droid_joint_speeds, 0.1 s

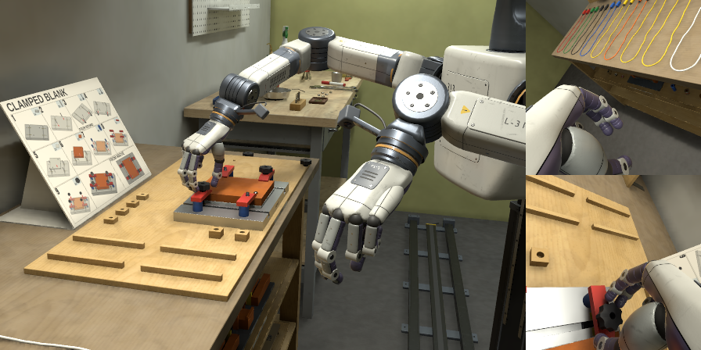R joints 105 50 -115 98 83 -39 23, 617 -206 86, 2 1 -100, 87 50 2, 39, tips 15 19 124, 24 74 126, 6 74 125, -10 40 66, -21 39 59. L joints 85 81 -76 120 58 -85 71, 505 413 167, 4 0 -100, -85 -53 -4, 32, tips 15 -23 124, 23 -70 126, 6 -70 125, -10 -40 66, -22 -39 59. Torso joints 668. Base. Camera 752 1081 494, -20 -94 -29, -98 20 3

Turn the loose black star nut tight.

[-0.53, 0.02, 0.70, -0.51, 1.33, -0.40, -2.44, 0.59, 0.000, 0.000, 0.000, 0.000, 0.000, 0.000, 0.000, 0.000, 0.000, 0.000, 0.000, 0.000, 0.000, 0.000, 0.000, 0.00, 0.00, 0.00, 0.00, 0.00, -0.01, 0.00, 0.67, 0.000, 0.000, 0.000, 0.000, 0.000, 0.000, 0.000, 0.000, 0.000, 0.000, 0.000, 0.000, 0.000, 0.000, 0.000, -0.001, 0.000, 0.000, 0.00]
